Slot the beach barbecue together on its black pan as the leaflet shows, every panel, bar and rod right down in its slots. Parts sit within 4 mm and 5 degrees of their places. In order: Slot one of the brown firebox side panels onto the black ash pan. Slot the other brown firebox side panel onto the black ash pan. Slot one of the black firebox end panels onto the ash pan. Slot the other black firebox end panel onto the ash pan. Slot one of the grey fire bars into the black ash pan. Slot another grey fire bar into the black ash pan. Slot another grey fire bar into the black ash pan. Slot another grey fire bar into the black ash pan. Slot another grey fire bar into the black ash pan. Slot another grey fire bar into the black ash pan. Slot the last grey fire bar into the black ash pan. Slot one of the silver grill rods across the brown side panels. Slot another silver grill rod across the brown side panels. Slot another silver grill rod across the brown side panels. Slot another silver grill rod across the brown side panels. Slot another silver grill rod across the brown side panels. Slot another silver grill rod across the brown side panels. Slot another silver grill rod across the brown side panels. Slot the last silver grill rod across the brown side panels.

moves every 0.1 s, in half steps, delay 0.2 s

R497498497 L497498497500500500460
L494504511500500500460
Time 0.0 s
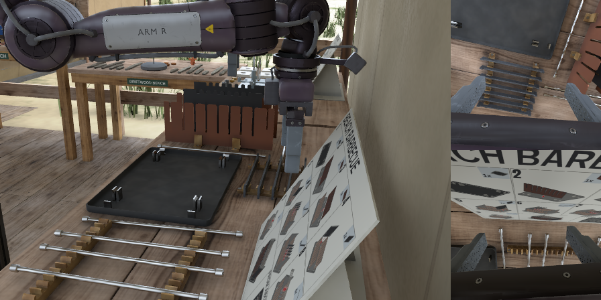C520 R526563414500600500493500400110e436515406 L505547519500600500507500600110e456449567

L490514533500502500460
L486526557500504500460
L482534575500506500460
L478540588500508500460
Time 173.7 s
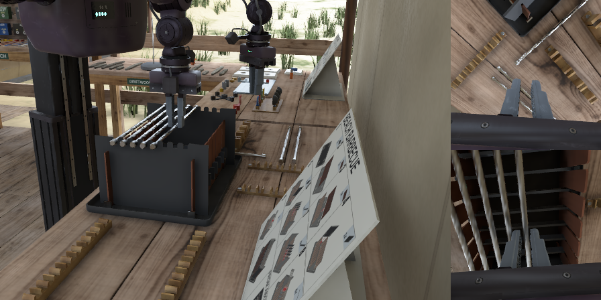C520 R471575497500600500598500480012e436473441 L521567549500600500448500585014e513474618

R426486424e412486444 L472510506506444497500
R425492420 L472510506506444497500
R426496421 L472512509507442499500e508494480
R428500422 L472512509507442499500
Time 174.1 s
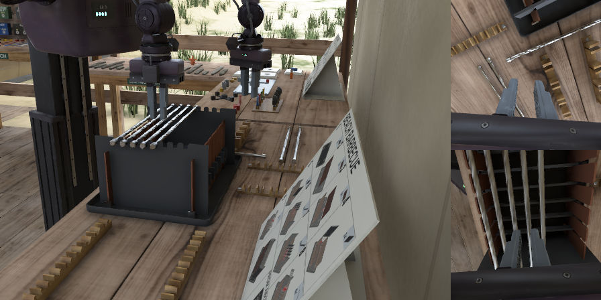C520 R460569486500600500598500480012e421468431 L516570551502600504421499561022e514475616

R425500422 L472510509506442500500
R425502422 L472510509506442500500
R426510424e374532485 L472510509506442500500
R428520425e377540496 L470510507506442500500
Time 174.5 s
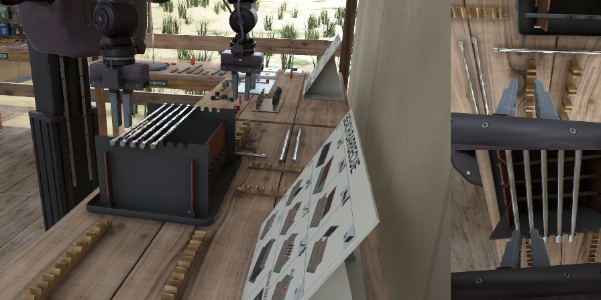C520 R444568468500600500598500480012e395471421 L510572552500600509402498521022e515475613

R435536432e394548505 L472512506507442501500
R445548445e415556509 L472512506506442503500
R465548465e452548506 L473512507504442504500
R483542483e483530500 L472512509504442504500
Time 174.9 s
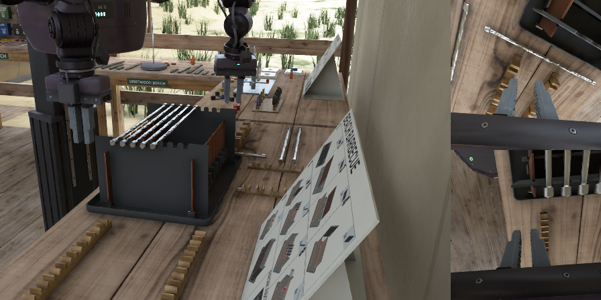C520 R429573452500600500598500480012e367480419 L504575554494599513403497477022e517476611

R496524496e504512499 L472512509504442504500
L472512509504442504500
L472510509503442506500
L472510506503442506500e492514523
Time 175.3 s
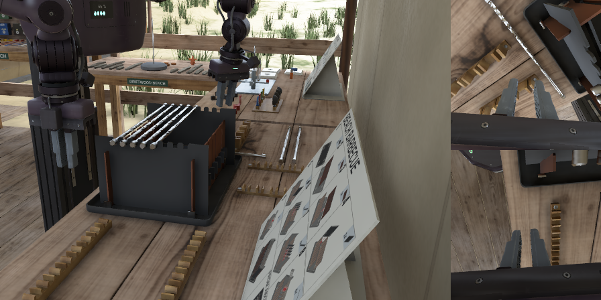C520 R424582446499600500598501480012e360488420 L498578555486598512423496437022e517479613

L472512503503444506500e493510524
L475512503501448504500e489518525
L480514503501460504500e490526524
R499500501 L486516503500474503500e493524516
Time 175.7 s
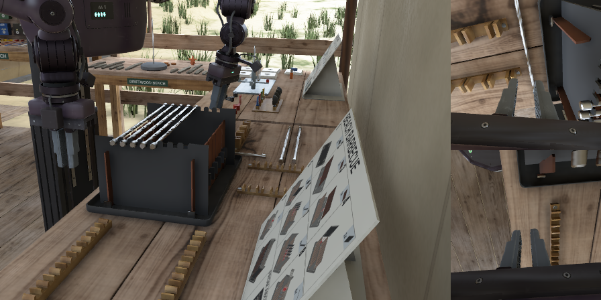C520 R424582446500600500598500480012e361488420 L492580556477597506458495410022e515483619

L493508501500486500500e497514508
hold
hold
L499500501
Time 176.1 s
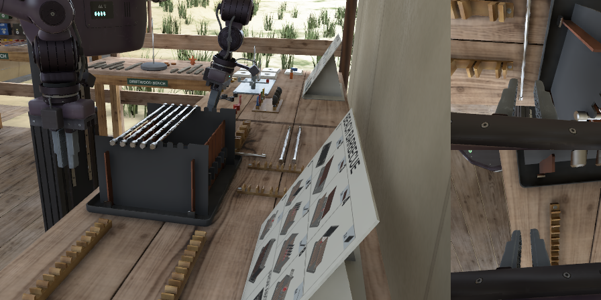C520 R424582446500600500598500480012e361487420 L489583556475597501479495402022e513488623

hold
hold
L500500503
R500498503
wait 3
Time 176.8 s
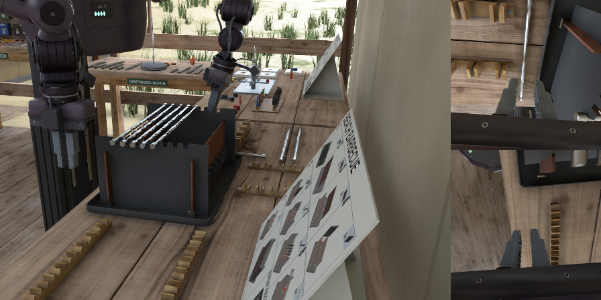C520 R424582446500600500598500480012e361487420 L489584556475597501479496402022e513488623

L499518501
L499540501
Re504500499 L500562500e510536487
L500576500497500500500e510546484
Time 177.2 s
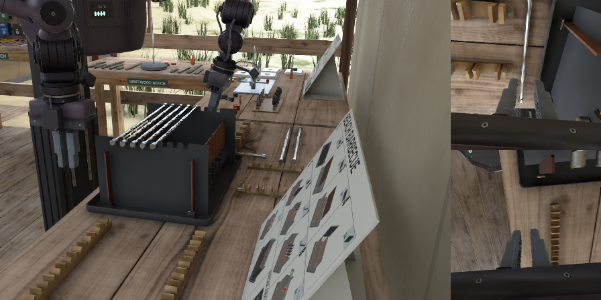C520 R424582447500600500598500480012e361487420 L489587556475597501479496402022e513489623

L499584501e510540479
L500582500e513534473
L499568501e510530476
L499550501499498499478e503530486
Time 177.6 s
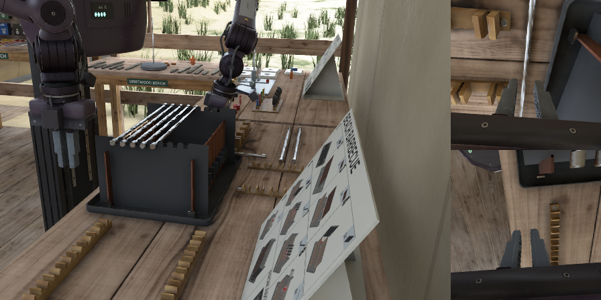C520 R424582446500600500598500480012e361488420 L490604556474597500479495402022e515497619

L500528500e500520494
L500510500e501506496
Le500504497
L499500501
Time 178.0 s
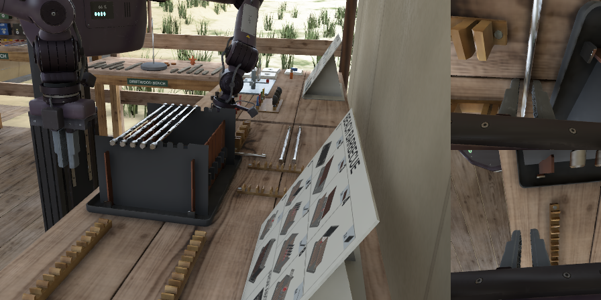C520 R424582446500600500598500480012e361487420 L490614556475597500480494402010e517503615

hold
hold
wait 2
L499478501
L499454501
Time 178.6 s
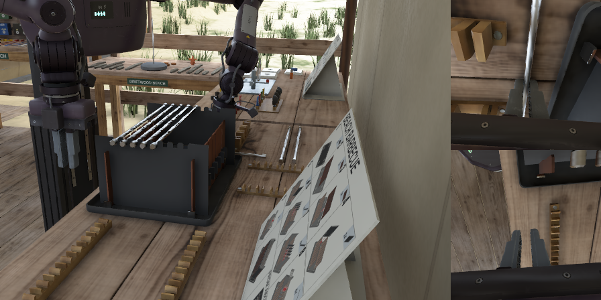C520 R424582446500600500598500480012e361487420 L490614556475597500479494402007e516503616

L499430501500502500500
L497414500
L496404493500506500500
L496400487503510500500
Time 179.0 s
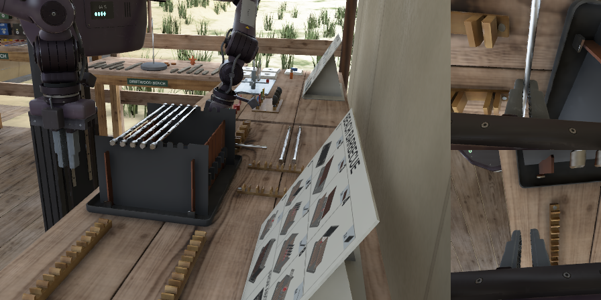C520 R424582447500600500598500480012e361487420 L490605556475597500479494402007e515500619

L494400480503516500500e511462480
L491404469500526500500e520448460
L487414453500538500500e529434428
L483430441503548500500e534418395
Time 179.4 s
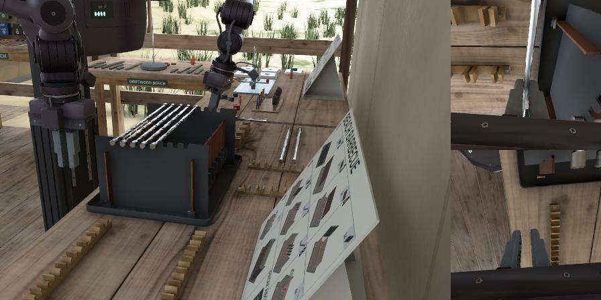C520 R424582447500600500598500480012e361487420 L489583553475597502472495404007e514493620

L481456434503554500500e525422375
L481480428501556499500e512434368
L481496428500558500500e500448367
L483500429500558500500e490462374
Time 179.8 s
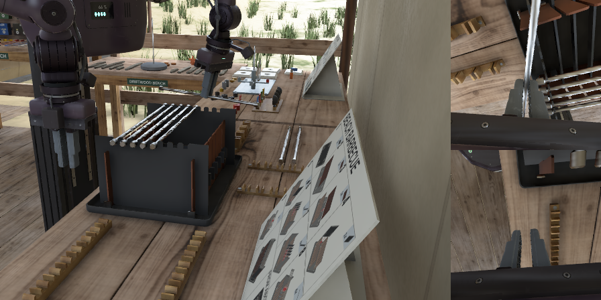C520 R424582446500600500598500480012e361488420 L486568541478597512441496420007e521476599

L483502429499558499500
L481504428499560499500
L481504428499558499500
L484504428499556499500
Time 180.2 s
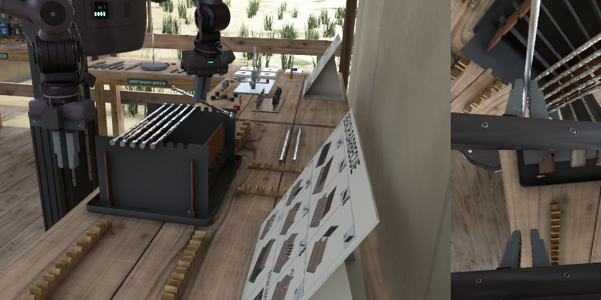C520 R424582446500600500598500480012e361487420 L483568524486597521411497454007e519467571

L486504429500556497500
L486502435500552497500
L487502451499540499500
L493502467497528500500
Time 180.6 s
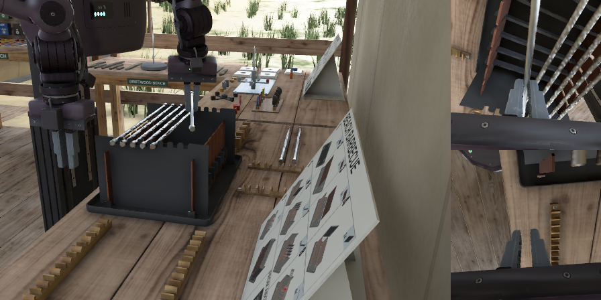C520 R424582446500600500598500480012e361487420 L479569507498597525400498497007e510465549

L499500487497514500500
L501500499
hold
L499498504500500500500
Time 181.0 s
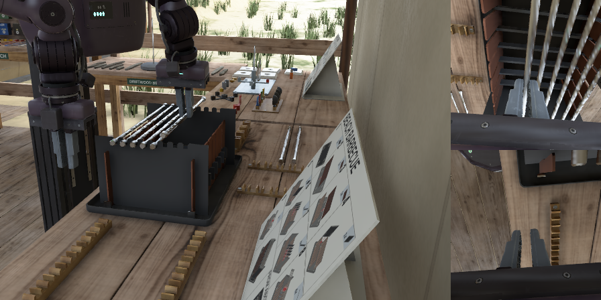C520 R424582446500600500598500480012e361487420 L477570499504597524402499520007e504465540

L497498503
L497508500
L497518500500500497500
L497520503
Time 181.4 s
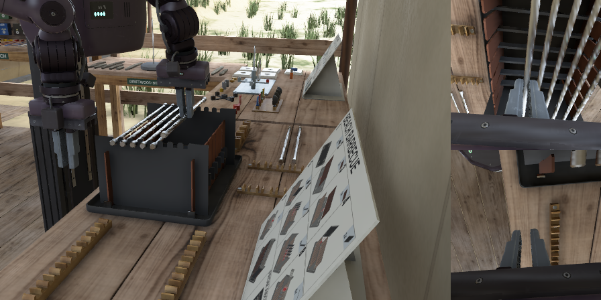C520 R424582446500600500598500480012e361487420 L477570499504597524402499520007e504465540

L499516501
L499514501
L499514504
L499508504
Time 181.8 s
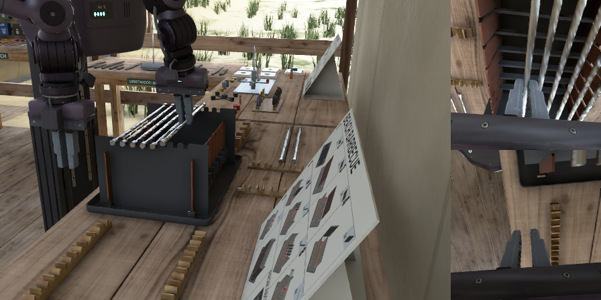C520 R424582446500600500598500480012e361487420 L477574498505597524402500520007e503467538

hold
hold
L500500503500500500510
L500500503500500500505
hold
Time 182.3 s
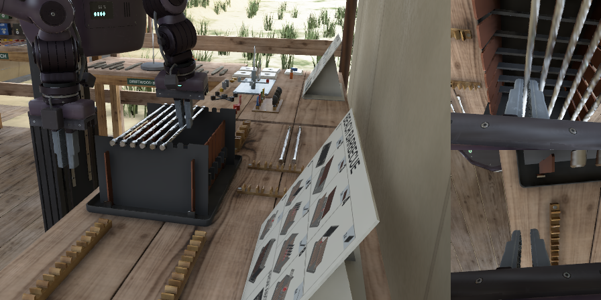C520 R424582446500600500598500480012e361487420 L477576498505597524402500520007e503468537

hold
L499496504500500500510
L499474504e494480506
L506452508
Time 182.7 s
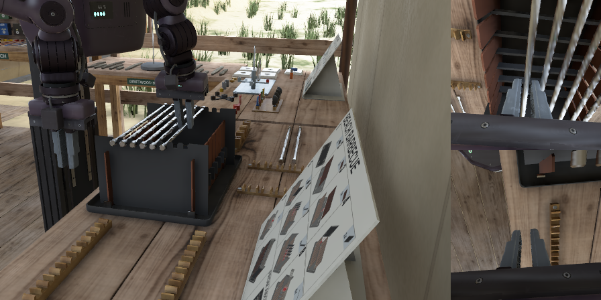C520 R424582446500600500598500480012e361487420 L477576498505597524402500520012e503469537

L524444530497500500500
L545448556496500501500
L562468573494500503500
L570490580493500501500
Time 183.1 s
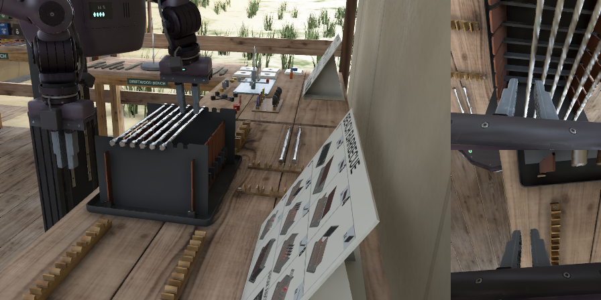C520 R424582446500600500598500480012e361488420 L480567502505597523402501520022e504462543

L571506582493500501500
L571512582493500501500e527500600
L568516582494500500500e520502599
L567516580494500500500e514510599
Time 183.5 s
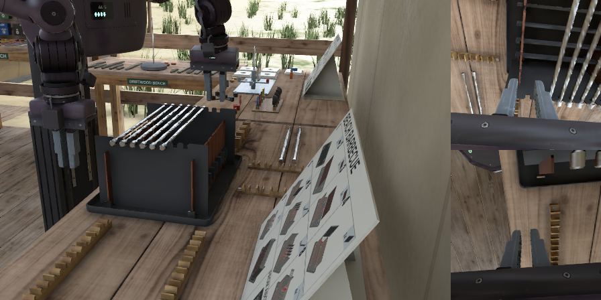C520 R424582446500600500598500480012e361488420 L496565520503598517402500520022e514459566

L570520580493500501500e513530606
L572522580493500501500e510546612
L571524582494500500500e500546605
L570524580494500500500e492552602
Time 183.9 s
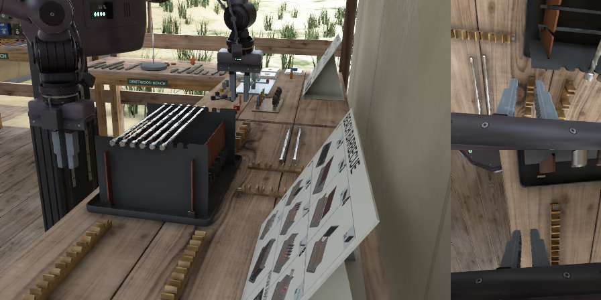C520 R424582446500600500598500480012e361488420 L512569537502599512402500520022e517462590

L568522579493500501500e482554598
L567522580493502501500e475560591
L568522579494502500500e472560579
L568524579494500500500e471554564
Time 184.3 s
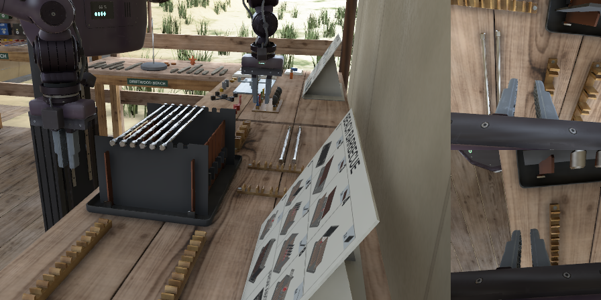C520 R424582447500600500598500480012e361488420 L527575555501600507402500520022e515474614

L568526576494500500500e472544551
L561526572494500500500e477534534
L545524554e489522517
L530518535497500500500e496516507
